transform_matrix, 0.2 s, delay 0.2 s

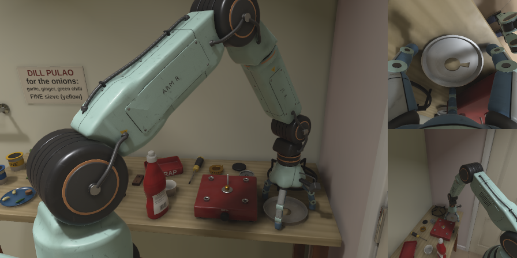R 420 -295 16, -1 0 -100, -35 94 0, 139, tips 0 -78 147, 67 39 147, -67 39 147. Base. Camera -361 -308 598, 87 30 -40, 31 -95 -5
matrix: -0.936 -0.352 -0.005 0.420 -0.352 0.936 -0.001 -0.295 0.005 0.001 -1.000 0.016; gripper: 0.139; thumb: 0.000 -0.078 0.147; index: 0.067 0.039 0.147; middle: -0.067 0.039 0.147
base: 0.000 0.000 0.000

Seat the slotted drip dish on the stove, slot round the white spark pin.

matrix: -0.936 -0.352 -0.005 0.420 -0.352 0.936 -0.001 -0.295 0.005 0.000 -1.000 0.016; gripper: 0.114; thumb: 0.000 -0.065 0.147; index: 0.056 0.033 0.147; middle: -0.056 0.033 0.147
